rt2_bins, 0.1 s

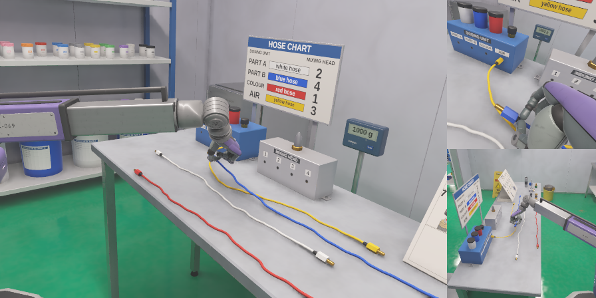R 788 -116 68, -24 34 -91, 92 37 -11, 0, tips 18 39 104, 19 55 103, 7 32 73, -8 29 67, -17 31 59. Base. Camera 455 -1111 479, 32 89 -33, 95 -31 6

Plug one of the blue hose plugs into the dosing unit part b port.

0 127 137 130 129 126 114 254 128 128 128 128 128 128 128 128 128 128 128 128 128 128 128 128 128 128
